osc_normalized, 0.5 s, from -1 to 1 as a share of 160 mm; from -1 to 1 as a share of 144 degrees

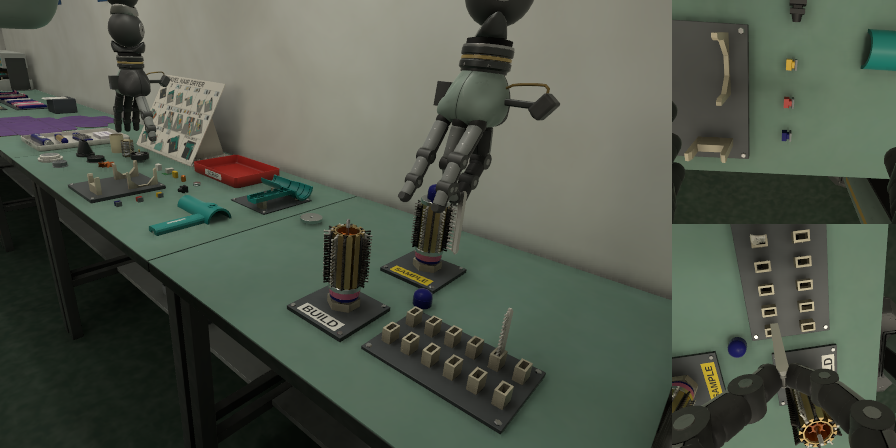R 457 -432 235, -10 0 -100, -99 2 10, 0, tips 0 -10 145, 23 82 143, 0 7 147, -23 84 143. L 402 437 183, 0 0 -100, 0 -100 0, 126, tips 0 76 145, 23 -74 147, 0 -74 147, -23 -74 147. Base. Camera -48 -697 404, 67 64 -38, 70 -71 4

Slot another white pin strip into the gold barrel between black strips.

[-0.034, 0.540, 0.019, -0.003, -0.001, -0.333, 1.00, 0.000, 0.000, 0.000, 0.000, -0.020, 0.012, 0.000, 0.000, 0.000, 0.000, 0.000, 0.000, 0.000, 0.000, 0.000, 0.000, 0.000, 0.000, -1.00, 0.000, 0.000, 0.000, 0.000, 0.000, 0.000, 0.000, 0.000, 0.000, 0.000, 0.000, 0.000, 0.000, 0.000, 0.000]
